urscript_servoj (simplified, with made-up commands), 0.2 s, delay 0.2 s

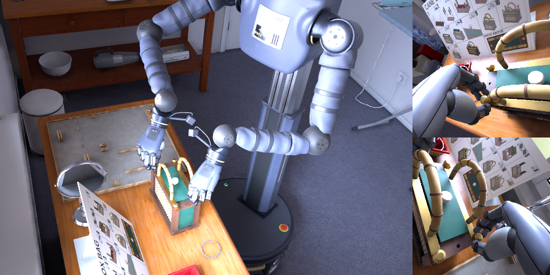R joints 53 32 -85 91 27 -52 56, 553 -76 148, 0 0 -100, 94 34 0, 11, tips 15 33 124, 24 59 125, 6 59 125, -10 40 66, -21 39 59. L joints 20 16 -38 94 -3 -77 50, 549 124 147, 0 0 -100, -98 -20 1, 12, tips 15 -32 124, 24 -60 126, 6 -58 125, -10 -40 66, -22 -39 59. Torso joints 898. Base. Camera 1247 684 1202, -58 -46 -67, -68 73 9
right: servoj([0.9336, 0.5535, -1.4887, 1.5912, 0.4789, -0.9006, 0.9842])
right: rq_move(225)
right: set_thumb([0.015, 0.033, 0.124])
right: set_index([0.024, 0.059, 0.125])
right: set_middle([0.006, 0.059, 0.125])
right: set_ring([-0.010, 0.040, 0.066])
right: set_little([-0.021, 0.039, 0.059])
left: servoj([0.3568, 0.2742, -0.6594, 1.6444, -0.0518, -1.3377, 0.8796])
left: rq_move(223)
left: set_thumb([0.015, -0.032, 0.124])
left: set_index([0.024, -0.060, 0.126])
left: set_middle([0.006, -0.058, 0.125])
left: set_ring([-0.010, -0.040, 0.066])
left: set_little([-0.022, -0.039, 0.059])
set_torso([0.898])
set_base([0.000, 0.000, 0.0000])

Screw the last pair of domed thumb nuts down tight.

right: servoj([0.8285, 0.3944, -1.3655, 1.5525, 0.2499, -1.3658, 1.4912])
right: rq_move(255)
right: set_thumb([0.016, 0.041, 0.122])
right: set_index([0.023, 0.056, 0.124])
right: set_middle([0.006, 0.057, 0.124])
right: set_ring([-0.010, 0.040, 0.060])
right: set_little([-0.020, 0.040, 0.055])
left: servoj([0.4777, 0.5157, -0.7820, 1.6078, 0.5753, -0.9820, 0.1901])
left: rq_move(255)
left: set_thumb([0.016, -0.041, 0.122])
left: set_index([0.023, -0.054, 0.124])
left: set_middle([0.006, -0.055, 0.123])
left: set_ring([-0.010, -0.040, 0.061])
left: set_little([-0.020, -0.039, 0.056])
set_base([0.000, 0.000, -0.0004])
